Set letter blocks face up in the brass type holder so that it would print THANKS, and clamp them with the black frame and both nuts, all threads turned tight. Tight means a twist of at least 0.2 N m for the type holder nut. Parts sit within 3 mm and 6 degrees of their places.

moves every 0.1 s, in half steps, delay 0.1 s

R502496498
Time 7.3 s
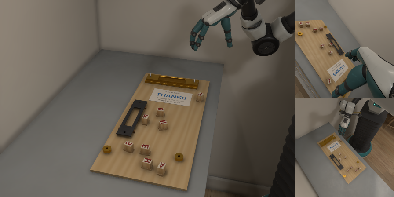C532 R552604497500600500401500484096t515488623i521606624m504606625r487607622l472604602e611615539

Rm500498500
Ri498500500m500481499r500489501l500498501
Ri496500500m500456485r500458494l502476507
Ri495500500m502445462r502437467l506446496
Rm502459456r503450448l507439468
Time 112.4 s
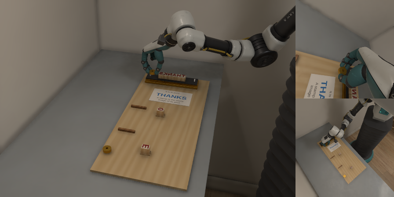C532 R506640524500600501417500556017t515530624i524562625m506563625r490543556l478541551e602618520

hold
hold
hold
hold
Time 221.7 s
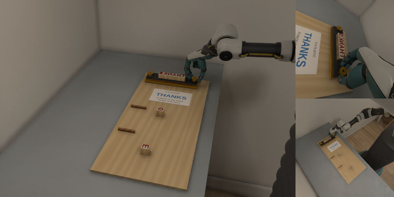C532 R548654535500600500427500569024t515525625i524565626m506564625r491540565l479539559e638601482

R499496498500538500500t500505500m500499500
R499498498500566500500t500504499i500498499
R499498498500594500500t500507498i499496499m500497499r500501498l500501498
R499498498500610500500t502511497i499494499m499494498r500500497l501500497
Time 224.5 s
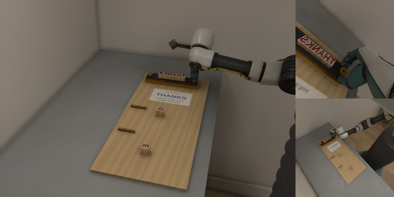C532 R548654535500600500498500600027t515526624i524568626m506568626r490540561l478540554e621613470

R499496498498398501500r500500502l501499504
R501496497499400503500r500500502l500500502
R500496500499420503500r500500502
R500496500499454503500r500500502
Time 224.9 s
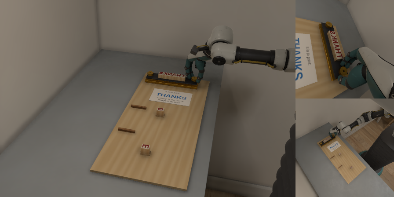C532 R548654534501600500435500576028t515525624i524568626m506568626r490540564l479539559e637602481

hold
hold
hold
R500496500500508500500t500504501i500495500m500495500
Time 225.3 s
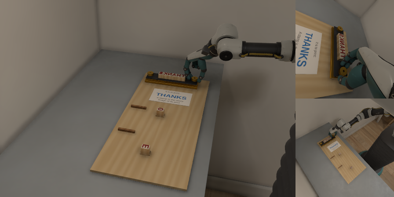C532 R547653534500600500425500567028t515525624i524568626m506568626r490540566l478539560e639600482

R502496499500514500500
R501498497500526500500t500505500
R499498498500540500500t501503499i500499499m500499499
R499498498499568498500t501506498i499497499m500498499r500501498l501500498
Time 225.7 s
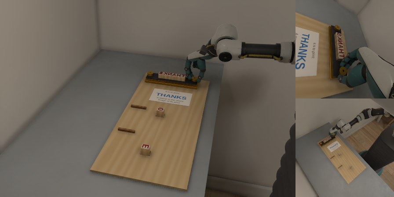C532 R548653534500600500435500576020t514528625i524564626m506564626r490540566l478539560e636603480

R500498500499596498500t502510497i499496498m500496498r500500497
R497496499502610499500i499496499r500500497l501500497
R497496499502614499500t503511497i499494498m500496498r500500497
R496496497502614499500i499495499m500497499r500500497l501500497
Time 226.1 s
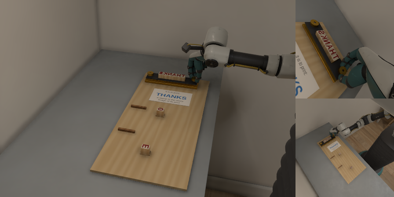C532 R548654535499600499483501599018t514529624i523563625m506562624r490540563l479539557e624612472

R497496499501616497500r500500497
R497496499501616497500r500500497l500500498
R497496499501612497500r500501497l500500498
R499494498502596499500
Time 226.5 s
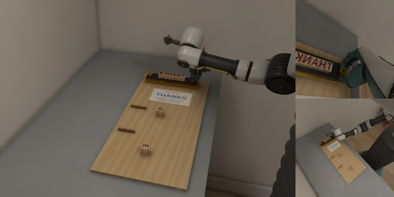C532 R548654534500600500566501575018t513529624i523562625m506562625r490540559l479539554e592609465

R499494498500580500500m500496499r500501498l500501498
R500496500500570500500
R500496500500550500500
R500494500500526500500t505510498r499501499l500501499
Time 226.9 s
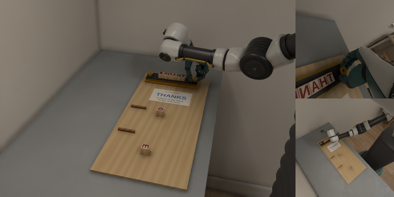C532 R548654534500600500595500531018t513530624i523563625m506563625r490541557l478540552e577596467

hold
hold
R503496496500500500500m500495498r500502499l500501499
hold
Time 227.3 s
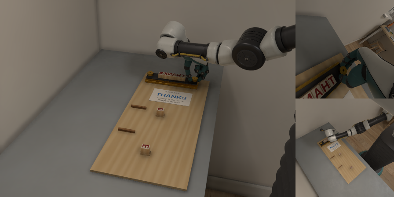C532 R547654534500600499597500525018t514530624i523563625m506563625r490542556l478541551e575594468

hold
R502496499
hold
R503496496
hold
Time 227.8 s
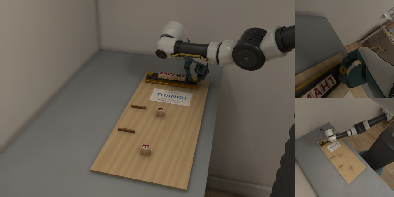C532 R548654534500600499597500525018t515530624i523563625m507562625r490543555l478542550e576594468

hold
hold
R500496500501492502500t502506499i500496499m500497499
R499496503501482502500t500502500i500499500m500499500
R499496503501458502500t500498500i500502500m500502500
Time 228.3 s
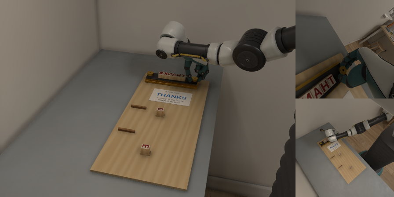C532 R548654534500600499597500526018t515530624i523564625m507562625r490543555l478542550e576595468

R500496500501438502500t500496500i500504500m500504500
R502496499501420502500
R502496499500410500500
R501496497502402499500
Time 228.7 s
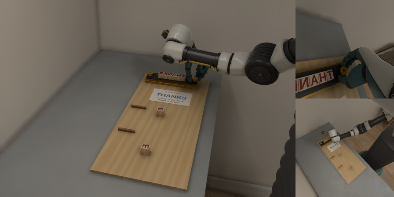C532 R547654535499600500580501560025t515526624i524567625m506566625r490543555l478542550e588606465

R503496496500400500500m500501500r500499502l500499501
R503496496501400502500m500502500r500498506l501498505
R501496497501400502500r500498504l501498504
R501498497500400500500r500498506l501498506
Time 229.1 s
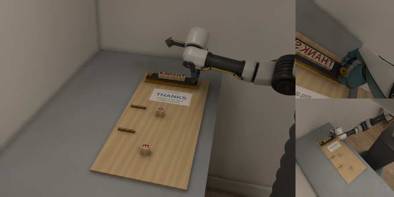C532 R547654535500600500515500599027t515526624i524568625m506568625r490542559l478540554e615614468

R501496497498400501500r500499505
R501496497498400501500l500500504
R501496497499402503500r500500502l500500502
R500496500499418503500r500500502
